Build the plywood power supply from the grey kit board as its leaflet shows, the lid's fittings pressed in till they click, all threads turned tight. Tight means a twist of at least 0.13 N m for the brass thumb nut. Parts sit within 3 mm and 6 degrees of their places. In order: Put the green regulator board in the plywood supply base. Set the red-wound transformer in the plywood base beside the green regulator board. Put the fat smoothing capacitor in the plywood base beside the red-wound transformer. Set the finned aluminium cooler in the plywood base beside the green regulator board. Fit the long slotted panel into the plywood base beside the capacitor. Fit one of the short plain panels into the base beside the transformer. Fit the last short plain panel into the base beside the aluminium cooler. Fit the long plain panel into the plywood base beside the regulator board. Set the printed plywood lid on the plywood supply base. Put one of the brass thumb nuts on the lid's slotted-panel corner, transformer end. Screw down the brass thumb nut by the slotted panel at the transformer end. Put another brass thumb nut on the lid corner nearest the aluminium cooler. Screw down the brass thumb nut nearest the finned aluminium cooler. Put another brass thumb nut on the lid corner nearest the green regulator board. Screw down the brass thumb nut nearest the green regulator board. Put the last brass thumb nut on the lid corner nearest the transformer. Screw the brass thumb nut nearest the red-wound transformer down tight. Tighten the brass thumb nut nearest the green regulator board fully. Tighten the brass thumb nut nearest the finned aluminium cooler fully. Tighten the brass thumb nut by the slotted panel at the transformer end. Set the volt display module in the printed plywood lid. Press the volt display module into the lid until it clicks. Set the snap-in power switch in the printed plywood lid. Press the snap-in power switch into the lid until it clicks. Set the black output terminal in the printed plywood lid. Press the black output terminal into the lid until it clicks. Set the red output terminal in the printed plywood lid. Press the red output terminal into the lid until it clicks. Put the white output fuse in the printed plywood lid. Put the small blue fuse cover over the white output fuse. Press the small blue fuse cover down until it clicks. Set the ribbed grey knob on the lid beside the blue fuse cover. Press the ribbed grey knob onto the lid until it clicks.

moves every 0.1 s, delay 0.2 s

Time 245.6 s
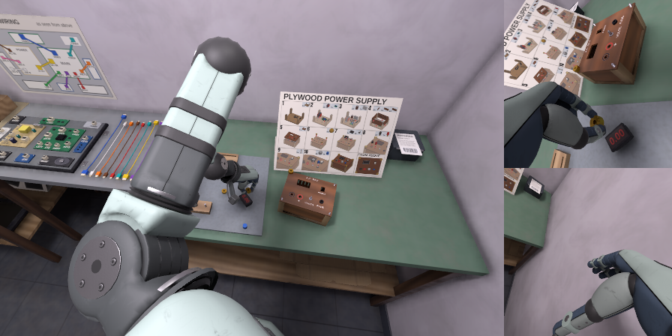C552 R631553207500600500568500573081t513490603i518589604m503590605r489590602e559502209 L499661356500600500422500437006t513474604i514449605m505462553r491464547e490549336 E543552

L562499508501481500500
L561499509501481500500
L560500509501481500500
L560500509501480500500t502490498
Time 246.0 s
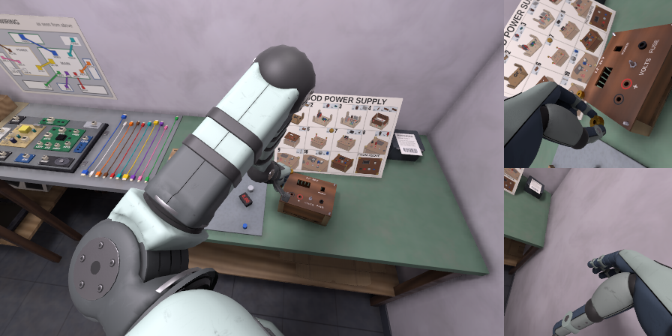C552 R631553207500600500568500573081t513490603i518589604m503590605r489590602e559502209 L525661359500600500441500419006t513474604i514449605m505462553r491464547e511546321 E543552

L561499509501480500500e517520489
L557499508500482500500e513525495
L551499509500484500500e510531500
L539500507501487500500e509531498
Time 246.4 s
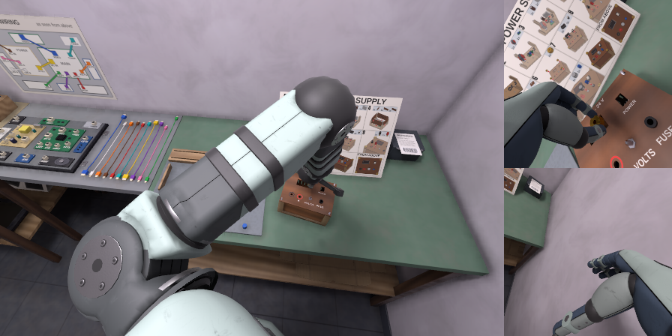C552 R631553207500600500568500573081t513490603i518589604m503590605r489590602e559502209 L551661363500600500465500406006t513474605i514449605m505462553r491464547e521552313 E543552

L523499505501492499500e508522495
L510499501500497499500e506512495
L502498500e502505499
L499498500501500500500e500503501
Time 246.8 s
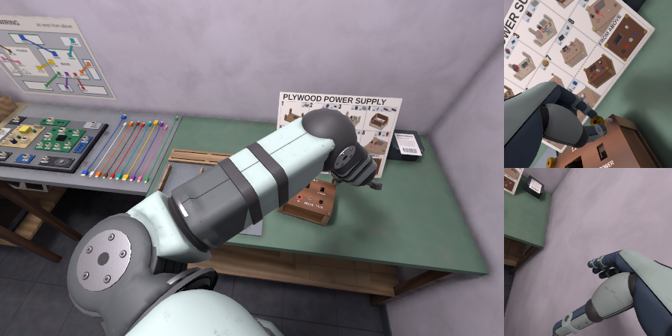C552 R630554207500600500568500573081t513490603i518589604m503590605r489590602e559502209 L568662366500600500483500401006t514474605i514449605m505462553r491464547e525563311 E543552

hold
hold
hold
hold
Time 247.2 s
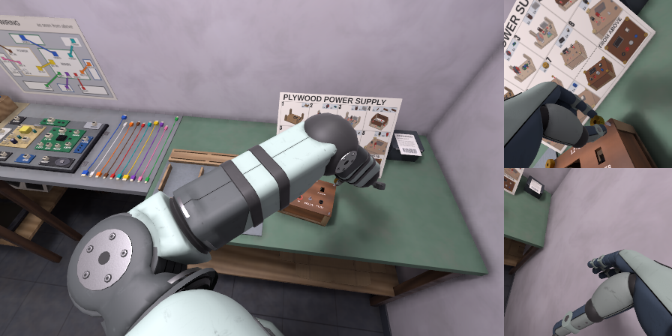C552 R630554207500600500568500573081t513490603i518589604m503590605r489590602e559502209 L569662366500600501484501401006t514474605i514449605m505462553r491464547e525564311 E543552

L498499500
L497499501
hold
hold
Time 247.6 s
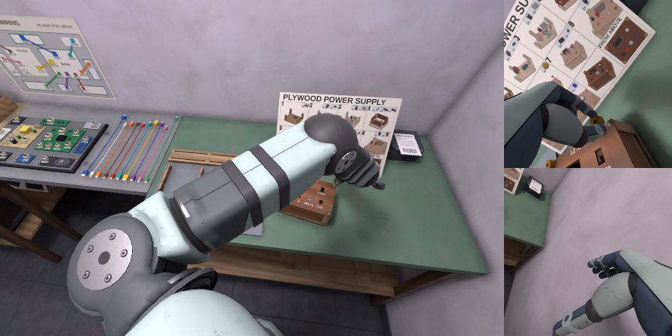C552 R630554207500600500568500573081t513490603i518589604m503590605r489590602e559502209 L569662367500600501484501401006t514474605i514449605m505462553r491464547e525564311 E543552

hold
L499502500
L499505500
L499507500499499500500
L499507501
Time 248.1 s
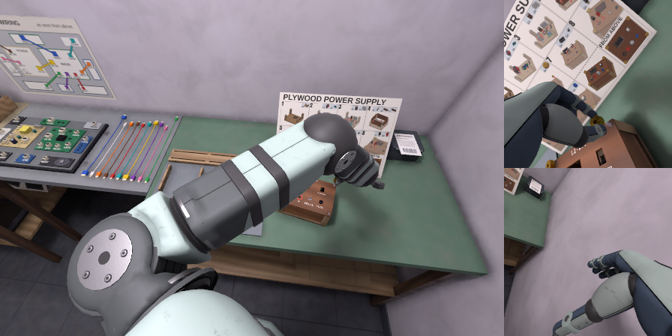C552 R630554207500600500568500573081t513490603i518589604m503590605r489590602e559502209 L569662367500600501484501401006t514474605i514449605m505462553r491464547e525564311 E543552

L499504501
hold
hold
hold
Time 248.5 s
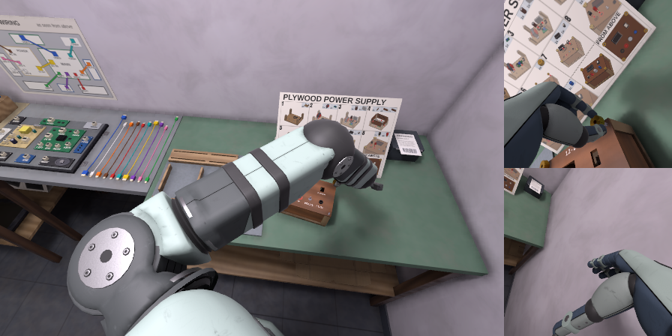C552 R630554207500600500568500573081t513490603i518589604m503590605r489590602e559502209 L569665367500600500484500401006t514474605i514449605m505462553r491464547e525567312 E543552

hold
L500499500501501499500
L500501500
L499502500
L498504500
L498504500
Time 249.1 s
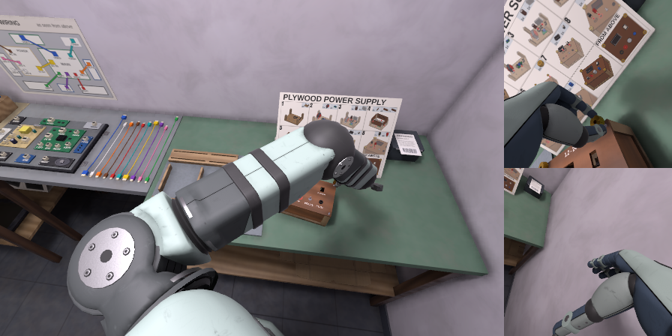C552 R630554207500600500568500573081t513490603i518589604m503590605r489590602e559502209 L570665367500600501484501401006t514474605i514449605m505462553r491464547e525568312 E543552

L498503499
L499501499
hold
hold
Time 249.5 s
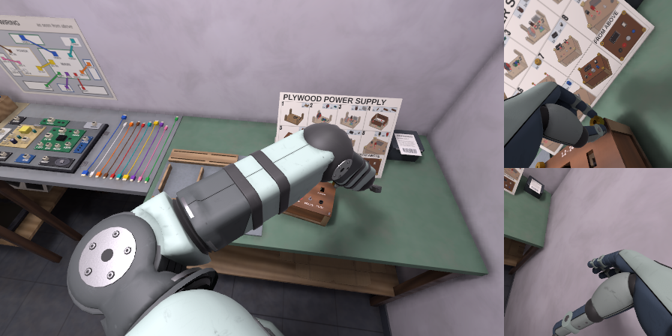C552 R630554207500600500568500573081t513490603i518589604m503590605r489590602e559502209 L570667367500600501484501401006t514474605i514449606m505462553r491464547e525569312 E543552

Li501509497
Lt500501499i500500499m500500501r500500501
Lt500505500i500495500m500500502r500501502
Lm500500503
Lt501503500r500501502
Li499499500m500500502r500500502
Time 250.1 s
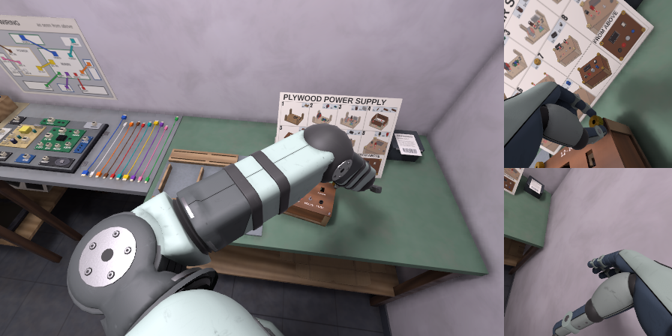C552 R631554207500600500568500573081t513490603i518589604m503590605r489590602e559502209 L570667367500600501484501401009t513476604i514446605m505462554r491465548e525569311 E543552

Lt501501500
Lt501497500i499503500m500500501
Lt501492499i501509499m500500501r500500501
Lt501486498i502514497
Lt497487497i502514496m500500501
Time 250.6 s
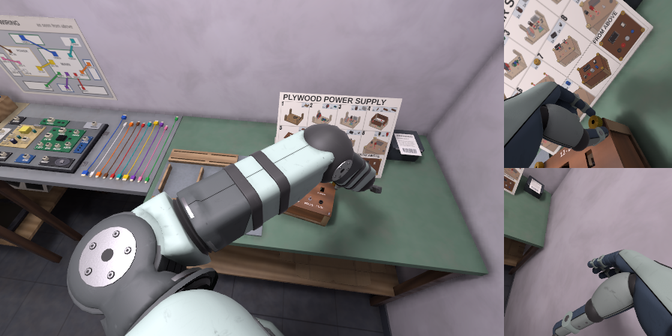C552 R630554207500600500568500573081t513490603i518589604m503590605r489590602e559502209 L570667367500600501484501401011t514477604i513445606m505462557r491465550e525569311 E543552

Lm500500501r500500501
Lt497489497i502513496
Lt498488497i503513496
Lt498487497i504513496
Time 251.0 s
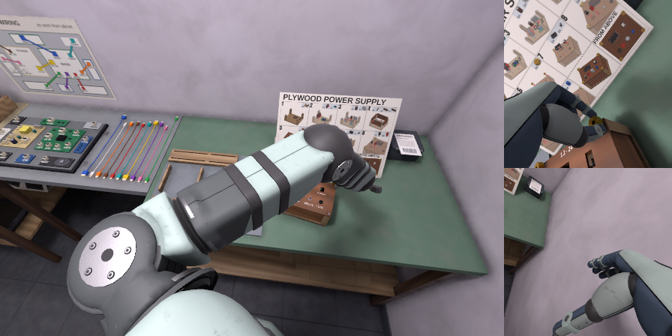C552 R630554207500600500568500573081t513490603i518589604m503590605r489590602e559502209 L570667367500600501484501401005t513473604i513449605m505462558r491465551e525569311 E543552

hold
Lt499486497i503513496m500500501
Lt500486497i501513496
hold
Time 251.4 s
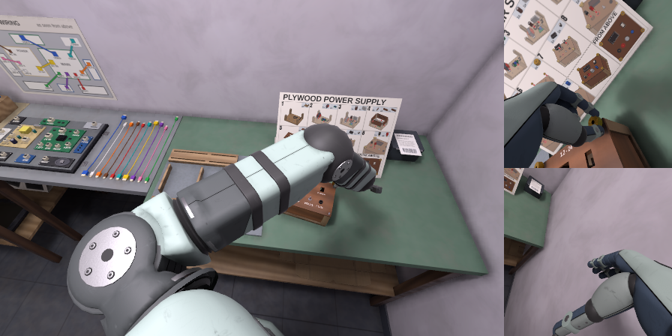C552 R630554207500600500568500573081t513490603i518589604m503590605r489590602e559502209 L570667367500600501484501401003t509472605i518451606m505462558r491465551e525569312 E543552

Lt497498500i502501500
Lt496500500i503498500
Lt495501500i505497500
Lt497501499i503496500
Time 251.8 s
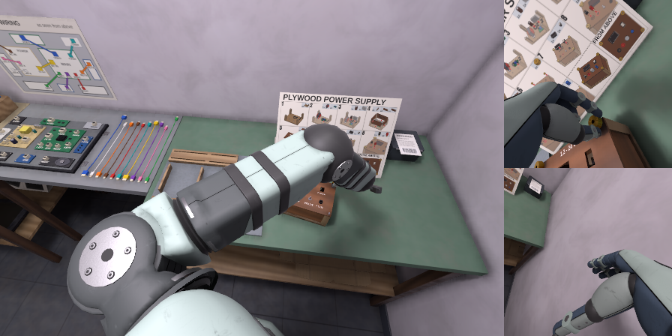C552 R630554207500600500568500573081t513490603i518589604m503590605r489590602e559502209 L570667367500600501484501401001t505471605i522454605m505462559r491465551e525569312 E543552

Lt502504499i498494500
Lt509506500i492493500
Lt512506500i488495500
Lt510502500i490499500
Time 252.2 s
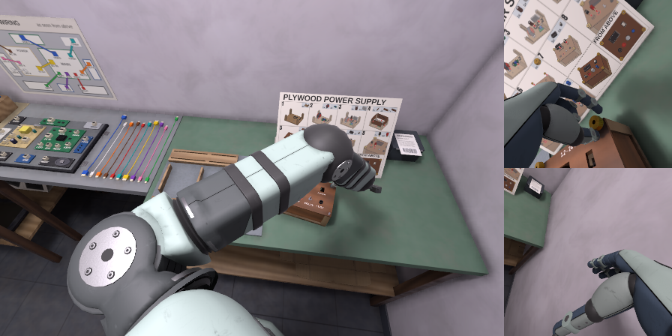C552 R630554207500600500568500573081t513490603i518589604m503590605r489590602e559502209 L570667367500600501484501401006t503474604i524449605m505462559r491465551e525569311 E543552

Lt506495499i495505499
Lt503488498i500512498
Lt501486497i502514497
Lt498489498i502513497
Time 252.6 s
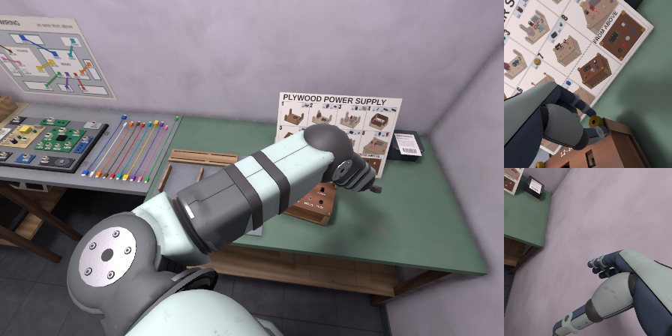C552 R630554207500600500568500573081t513490603i518589604m503590605r489590602e559502209 L570667367500600501484501401008t514475604i513447605m505462559r491465551e525569312 E543552

Lt497489497i502512496
hold
Lt497488497i503512496
Lt498487497i503513496
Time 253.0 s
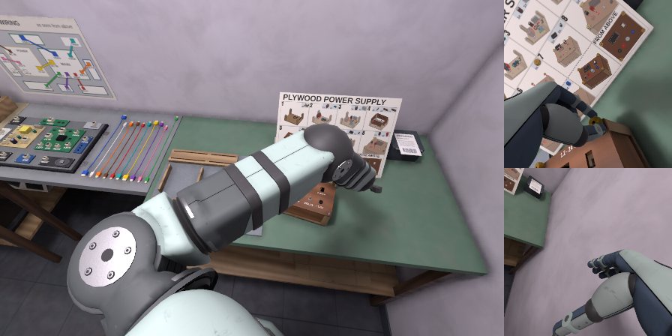C552 R630554207500600500568500573081t513490603i518589604m503590605r489590602e559502209 L570667367500600501484501401004t513473605i514449606m505462559r491465551e525569312 E543552

Li503513496
Lt499486497i502513496
Lt500486497
L498500501i499512496
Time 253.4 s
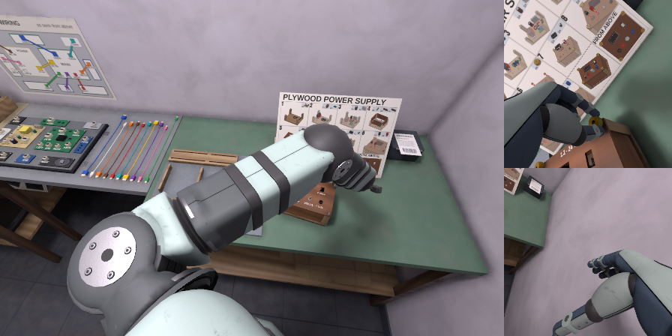C552 R630554207500600500568500573081t513490603i518589604m503590605r489590602e559502209 L570667367500600501484501401003t509472605i518451606m505462559r491465551e525569312 E543552

Lt496498500i503500500
Lt495501500i505497500
hold
Lt500503499i501494500
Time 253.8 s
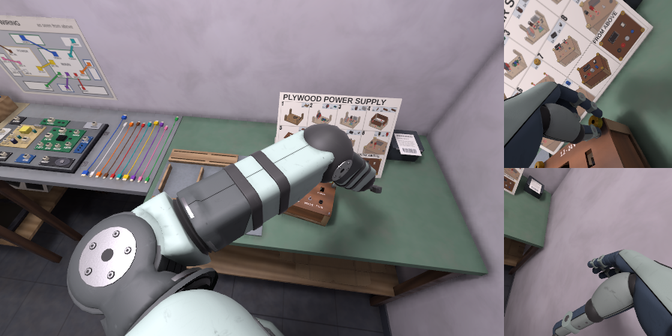C552 R630554207500600500568500573081t513490603i518589604m503590605r489590602e559503209 L570667367500600501484501401001t504471605i522454606m505462559r491465551e525569312 E543552

Lt506506499i494493500
Lt511506500i489494500
Lt511505500i489496500
Lt507498500i493502500
